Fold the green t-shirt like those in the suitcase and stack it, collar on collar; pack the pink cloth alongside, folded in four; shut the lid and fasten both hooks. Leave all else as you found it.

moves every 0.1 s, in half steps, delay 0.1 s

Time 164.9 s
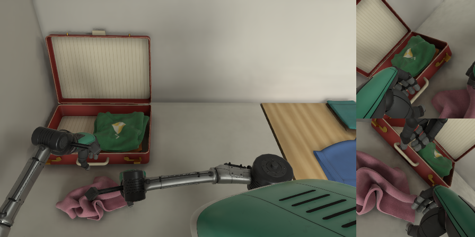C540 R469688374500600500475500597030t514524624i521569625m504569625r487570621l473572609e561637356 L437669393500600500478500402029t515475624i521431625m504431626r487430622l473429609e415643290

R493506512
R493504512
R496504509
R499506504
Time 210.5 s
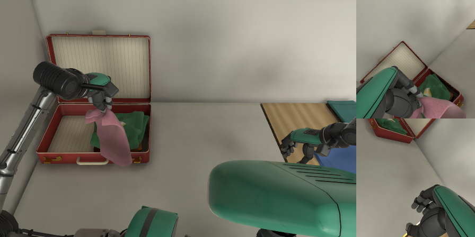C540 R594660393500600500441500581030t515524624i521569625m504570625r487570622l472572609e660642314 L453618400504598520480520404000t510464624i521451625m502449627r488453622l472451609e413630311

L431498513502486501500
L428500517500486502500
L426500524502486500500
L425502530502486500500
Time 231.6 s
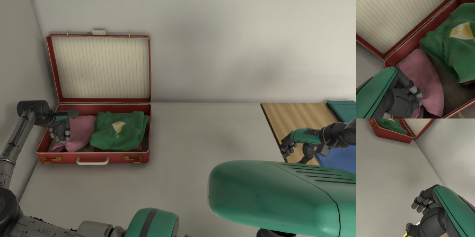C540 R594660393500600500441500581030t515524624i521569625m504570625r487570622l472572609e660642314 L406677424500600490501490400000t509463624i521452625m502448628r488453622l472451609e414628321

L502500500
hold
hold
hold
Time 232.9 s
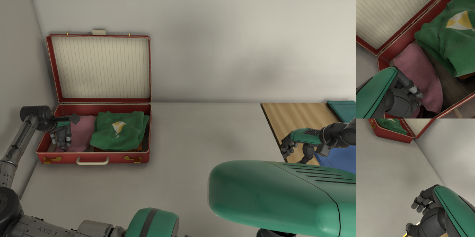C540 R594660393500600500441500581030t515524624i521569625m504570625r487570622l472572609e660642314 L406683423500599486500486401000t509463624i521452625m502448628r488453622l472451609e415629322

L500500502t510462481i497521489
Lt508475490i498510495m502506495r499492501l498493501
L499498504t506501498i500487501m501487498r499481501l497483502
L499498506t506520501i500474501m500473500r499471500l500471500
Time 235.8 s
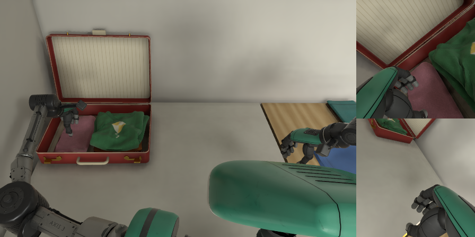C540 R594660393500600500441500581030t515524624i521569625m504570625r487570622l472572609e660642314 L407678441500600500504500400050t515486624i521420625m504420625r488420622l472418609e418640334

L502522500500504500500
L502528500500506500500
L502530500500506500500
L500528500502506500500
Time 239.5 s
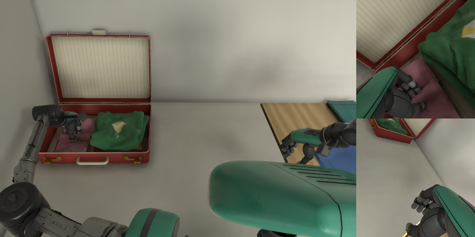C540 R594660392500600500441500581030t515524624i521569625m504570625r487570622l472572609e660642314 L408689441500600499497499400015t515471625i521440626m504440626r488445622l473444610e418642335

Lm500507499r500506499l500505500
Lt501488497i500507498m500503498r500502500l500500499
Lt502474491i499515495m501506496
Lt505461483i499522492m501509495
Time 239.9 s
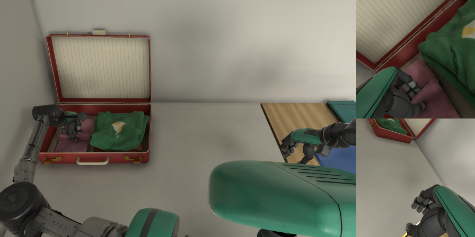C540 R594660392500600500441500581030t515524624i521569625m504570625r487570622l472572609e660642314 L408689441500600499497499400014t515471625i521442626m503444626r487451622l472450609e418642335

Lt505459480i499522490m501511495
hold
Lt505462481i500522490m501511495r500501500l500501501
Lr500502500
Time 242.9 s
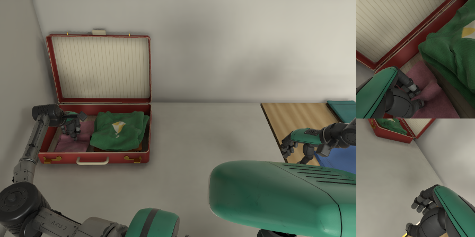C540 R594660392500600500441500581030t515524624i521569625m504570625r487570622l472572609e660642314 L408689441500600498497498400004t516466625i520447626m504447626r487452622l472451609e418642335

L500470500502500500500
L500462500i498525488
L500458498502500500500
L500458500
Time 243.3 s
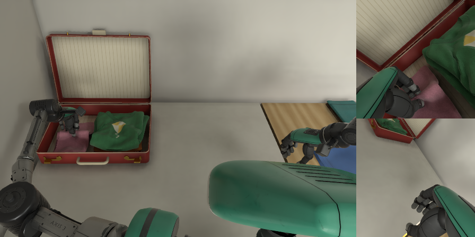C540 R594660393500600500441500581030t515524624i521569625m504570625r487570622l472572609e660642314 L408682441500600499497499400004t516466625i521447626m504447626r487452621l472451609e418641335

L498458500
L500460502
L498458500
L498458500500498500500
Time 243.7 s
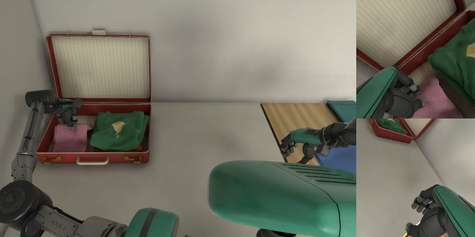C540 R594660393500600500441500581030t515524624i521569625m504570625r487570622l472572609e660642314 L408674442501600500497500400004t517466625i522447626m504447626r487452621l472451609e419641336

L499458502
L499458504498498500500
L499460504498498500500
L499462504500496502500t504457478
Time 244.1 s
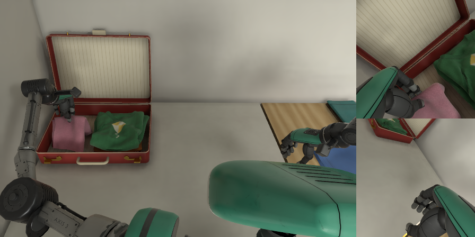C540 R594660393500600500441500581030t515524624i521569625m504570625r487570622l472572609e660642314 L407665442500600500498500400004t517466625i522447626m504447626r487452621l472451609e420641340

L499466502e506490515
L499472502500498500500
L500480502m501513493
L500492500
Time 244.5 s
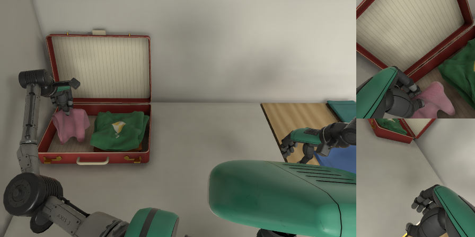C540 R594660392500600500441500581030t515524624i521569625m504570625r487570622l472572609e660642314 L407658443500600500500500400004t517466625i522447626m504447626r487453621l472451609e422640343

hold
Lm504512494
L500498500
hold
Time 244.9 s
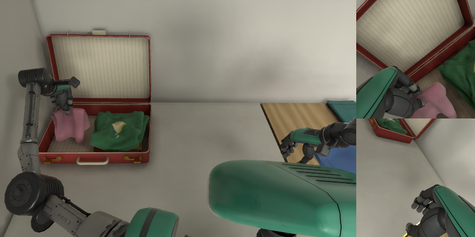C540 R594660393500600500441500581030t515524624i521569625m504570625r487570622l472572609e660642314 L407657443500600500500500400004t517466625i522447626m504447626r487453621l472451609e422640344

hold
hold
hold
hold
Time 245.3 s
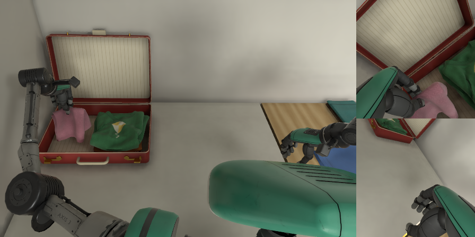C540 R594660393500600500441500581030t515524624i521569625m504570625r487570622l472572609e660642314 L407657443500600500500500400004t518466625i522446627m506447626r487453621l472451609e422640344

hold
hold
hold
hold
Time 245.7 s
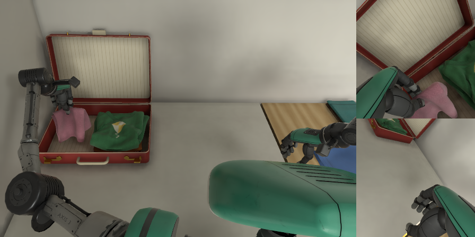C540 R594660393500600500441500581030t515524624i521569625m504570625r487570622l472572609e660642314 L407657443500600500500500400004t518466625i522446627m506447626r487453621l472451609e422640344

hold
hold
hold
hold
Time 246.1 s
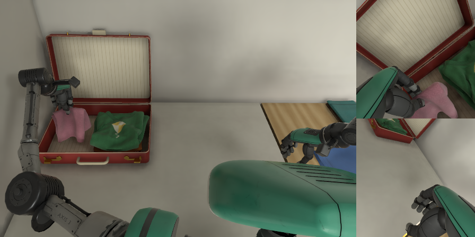C540 R594660393500600500441500581030t515524624i521569625m504570625r487570622l472572609e660642314 L407657443500600500500500400004t518466625i522446627m506447626r487453621l472451609e422640344

hold
hold
hold
hold
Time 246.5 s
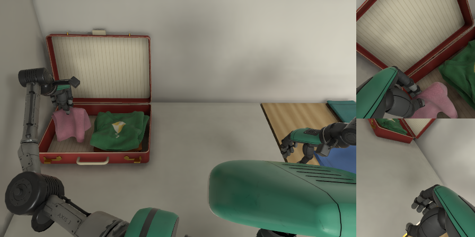C540 R594660393500600500441500581030t515524624i521569625m504570625r487570622l472572609e660642314 L407657443500600500500500400004t518466625i522446627m506447626r487453621l472451609e422640344

hold
hold
hold
hold
hold
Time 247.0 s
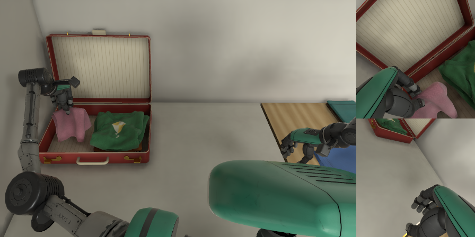C540 R594660393500600500441500581030t515524624i521569625m504570625r487570622l472572609e660642314 L407657443500600500500500400004t518466625i522446627m506447626r487453621l472451609e422640344

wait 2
L501500494
L499500486
L497498480
L498498476
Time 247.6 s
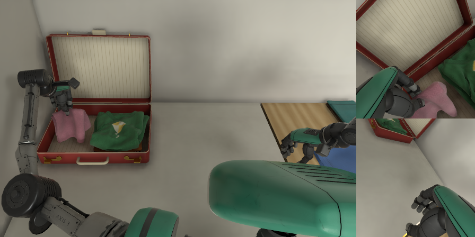C540 R594660393500600500441500581030t515524624i521569625m504570625r487570622l472572609e660642314 L407658442500600500500500400004t518466625i522446627m507447626r487453621l472451609e421640342

L500498473500502500500
L500498473
L500498473
L500500475
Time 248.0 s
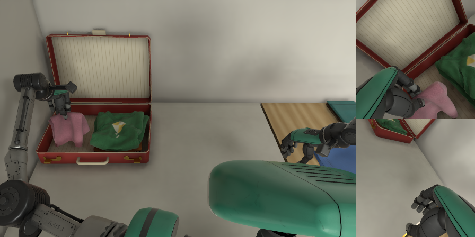C540 R594660393500600500441500581030t515524624i521569625m504570625r487570622l472572609e660642314 L407657436500600500499500400004t518466625i522446627m507447626r487453621l472451609e418638335

L499500478
L498498484
L500500490
hold
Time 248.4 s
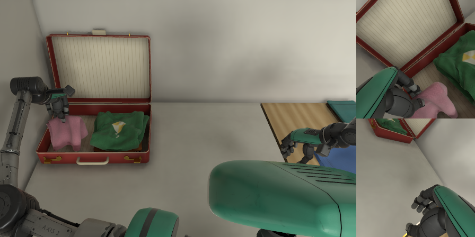C540 R594660393500600500441500581030t515524624i521569625m504570625r487570622l472572609e660642314 L407657432500600500499500400004t518466625i522446627m507447626r487453621l472451609e416634329

hold
hold
L500502502500502500500
L499508504
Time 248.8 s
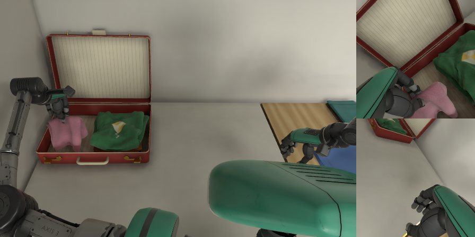C540 R594660393500600500441500581030t515524624i521569625m504570625r487570622l472572609e660642314 L407658432500600500499500400004t518466625i522446627m507447626r487453621l472451609e416634328

L500514508
L499518513500502500500
L500522516
L498526519500502500500
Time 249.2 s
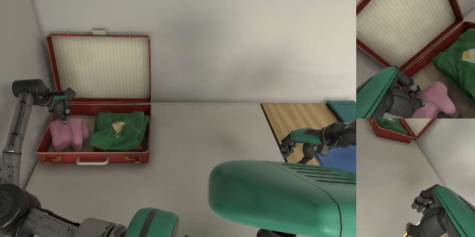C540 R594660393500600500441500581030t515524624i521569625m504570625r487570622l472572609e660642314 L406661434500600500497500400004t518466625i522446627m507447626r487453621l472451609e416635330

L499526521
L500526525498502500500
L500524527
L501522529498502500500
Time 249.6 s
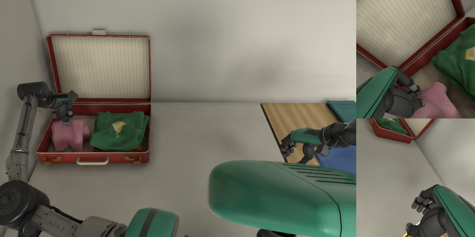C540 R594660393500600500441500581030t515524624i521569625m504570625r487570622l472572609e660642314 L406667439500600499496499400004t518466625i522446627m507447626r487453621l472451609e418638335

L499520529498500500500
L499522531496500501500
L499522531
L499522531498502500500
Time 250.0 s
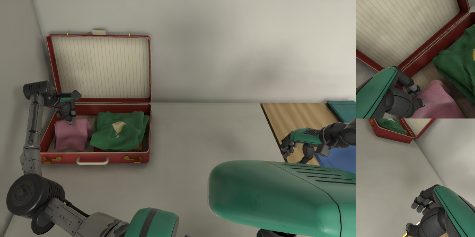C540 R594660393500600500441500581030t515524624i521569625m504570625r487570622l472572609e660642314 L406672446500600497495497400004t518466625i522446627m507447626r487453621l472451609e422643343

L499522529498502500500
L499522529496500501500
L499522529496500501500
L499522531
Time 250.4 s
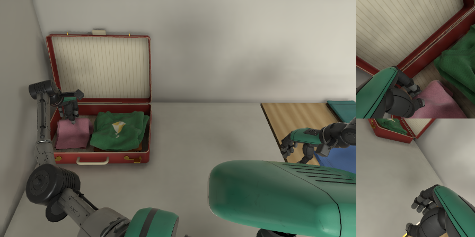C540 R594660393500600500441500581030t515524624i521569625m504570625r487570622l472572609e660642314 L406677452500600494495494400004t518466625i522446626m507447626r487453621l472451609e429644352

L499520529498502500500
L498518527
L499514523499500502500
L501510514499500502500
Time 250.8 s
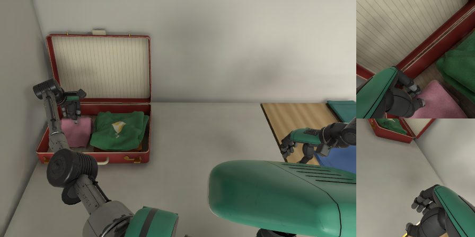C540 R594660393500600500441500581030t515524624i521569625m504570625r487570622l472572609e660642314 L406681458500600493493493400004t518466625i522446626m507447626r487453621l472451609e438641362

L501504506e528470524
hold
hold
L500500500
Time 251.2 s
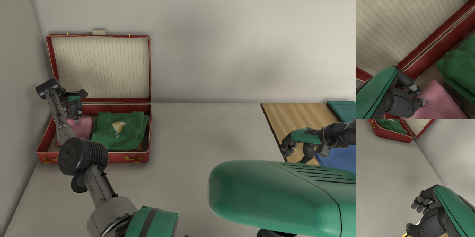C540 R594660393500600500441500581030t515524624i521569625m504570625r487570622l472572609e660642314 L406682459500600492493492401004t518466625i522446626m507447626r487453621l472451609e444635368

hold
hold
L500492498502498500500e478520487
L499484494504498499500
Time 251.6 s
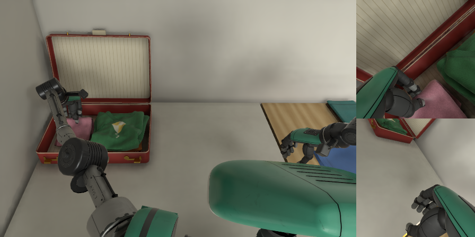C540 R594660393500600500441500581030t515524624i521569625m504570625r487570622l472572609e660642314 L406682459499600492494492400004t518466625i522446626m507447626r487453621l472451609e444635367

L498476490506498501500
L500468492510498500500
L500464492512498499500
L501462494512498497500
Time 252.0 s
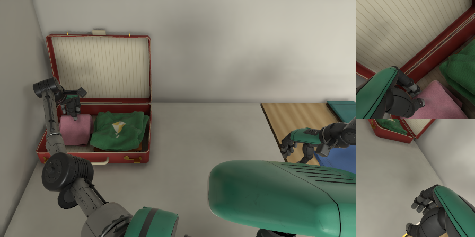C540 R594660393500600500441500581030t515524624i521569625m504570625r487570622l472572609e660642314 L406677458499600499495499400004t518466625i522446627m507447626r487453621l472451609e436642360

L501462496510498498500
L500464498510498500500
L500464498510498500500
L500464500510500498500
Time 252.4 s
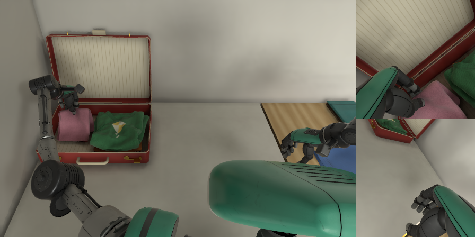C540 R594660393500600500441500581030t515524624i521569625m504570625r487570622l472572609e660642314 L406669458500600507497507400004t518465625i522446627m507447626r487453621l472451609e431643355

L499464504510500498500
L498464509510500500500
L499466513508500500500
L501468512506500501500
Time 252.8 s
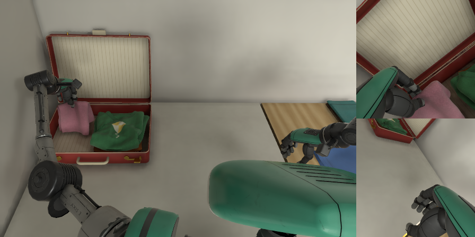C540 R594660393500600500441500581030t515524624i521569625m504570625r487570622l472572609e660642314 L405662460501599514497514401004t518465625i522446627m507447626r487453621l472451609e430642354

L500476510504500501500
L500484508504500499500
hold
L500496500
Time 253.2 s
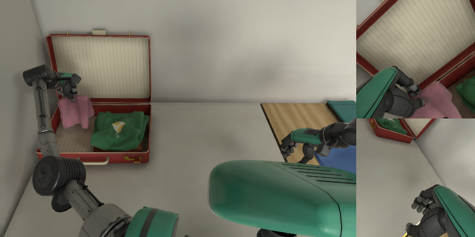C540 R594660393500600500441500581030t515524624i521569625m504570625r487570622l472572609e660642314 L405657462501599517497517401003t518465625i522446627m507447626r487453621l472451609e432640357

hold
hold
hold
hold
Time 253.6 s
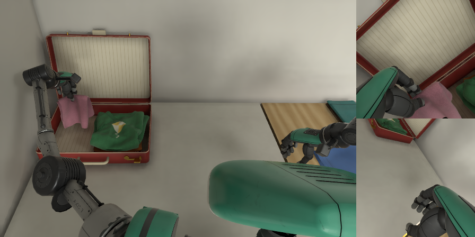C540 R594660393500600500441500581030t515524624i521569625m504570625r487570622l472572609e660642314 L406657462501599517497517402003t518465625i522446627m507447626r487453621l472451609e432640357

hold
hold
hold
hold
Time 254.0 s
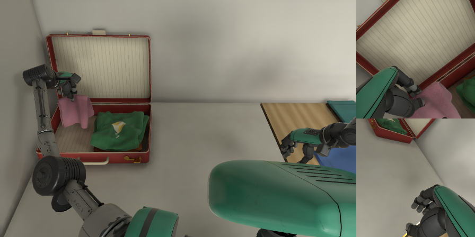C540 R594660393500600500441500581030t515524624i521569625m504570625r487570622l472572609e660642314 L406657462501599517497517402003t518465625i522446627m507447626r487453621l472451609e432640357

hold
L500504498
L499508496
L501514494
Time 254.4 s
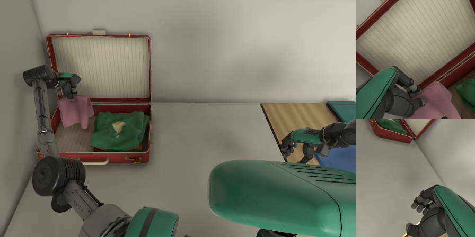C540 R594660393500600500441500581030t515524624i521569625m504570625r487570622l472572609e660642314 L406658462501599517497517402003t518465625i522446627m507447626r487453621l472451609e432640356

L500518492498500500500
L502522489
L501524485498500500500
L499524480496500501500
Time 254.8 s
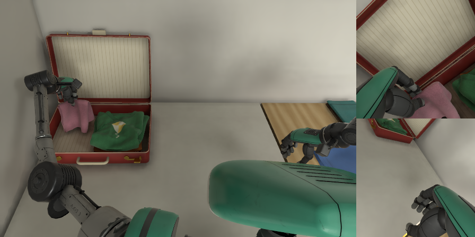C540 R594660393500600500441500581030t515524624i521569625m504570625r487570622l472572609e660642314 L406662460501599516497516401003t518465625i522446627m507447626r487453621l472451609e430643354

L501524477494500499500
L502522475494500499500
L502522473492500500500
L502520473492500500500
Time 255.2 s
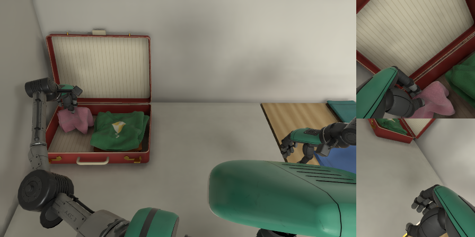C540 R594660393500600500441500581030t515524624i521569625m504570625r487570622l472572609e660642314 L406667455500599512497512401003t518465625i522446627m507447626r487453621l472451609e426645348

L501518471492500500500
L499518471494500499500
L501518471494500499500
L501518471494500499500
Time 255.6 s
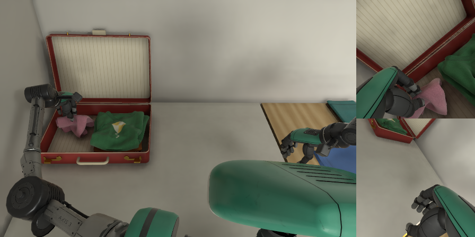C540 R594660393500600500441500581030t515524624i521569625m504570625r487570622l472572609e660642314 L406672449500600507497507400004t518465625i522446627m507447626r487453621l472451609e422644343

L501518471
L501518471496500499500
L501516471494500499500
L501516471
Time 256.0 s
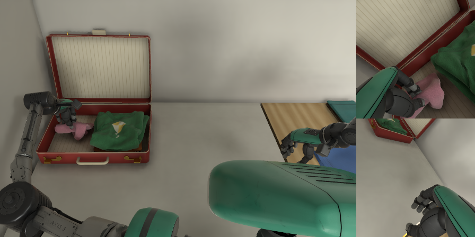C540 R594660393500600500441500581030t515524624i521569625m504570625r487570622l472572609e660642314 L406676442500600503497503400004t518465625i522446627m507447626r487453621l472451609e418641335

L502516473496500501500
L500514475496500501500
L501510477496500499500
L500508484
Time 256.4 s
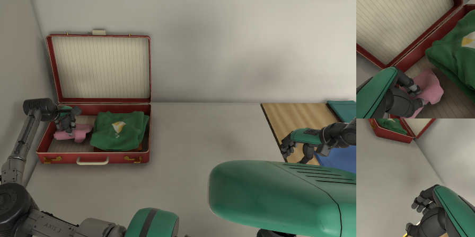C540 R594660393500600500441500581030t515524624i521569625m504570625r487570622l472572609e660642314 L406679437500600501497501400004t518465625i522446627m507447626r487453621l472451609e416636330

L502504489
L501502494
hold
hold
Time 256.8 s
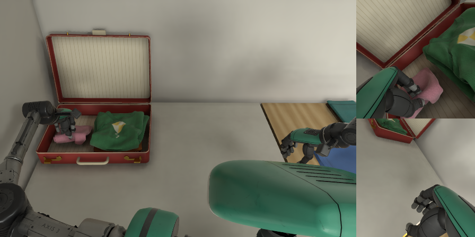C540 R594660393500600500441500581030t515524624i521569625m504570625r487570622l472572609e660642314 L407680435500600500497500400004t518465625i522446627m507447626r487453621l472451609e415633327

hold
L499504496498500500500
L501510494496500501500
L501516494494500499500
L501518494494500499500
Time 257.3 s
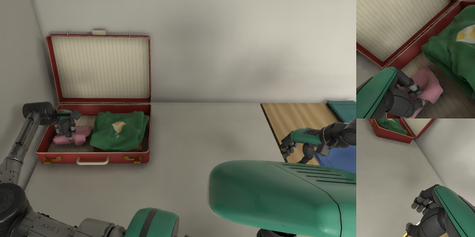C540 R594660393500600500441500581030t515524624i521569625m504570625r487570622l472572609e660642314 L407681434500600498497498400004t518465625i522446627m507447626r487453621l472451609e415632327

L500516492494500501500
L501512494496500501500
L501506496
L500504498498500500500
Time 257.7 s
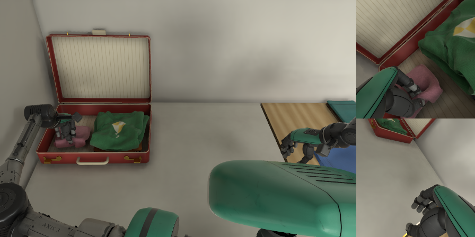C540 R594660393500600500441500581030t515524624i521569625m504570625r487570622l472572609e660642314 L407684432500600495497495400004t518465625i522446627m507447626r487453621l472451609e415633327

hold
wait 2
L501500498t502460480i497524489m498512494r500499500l500499500
L501500496t500474489i498512494m498504496r500493501l499493501
L501500494498500499500t498496498i499496499m498492499r500486501l499487501
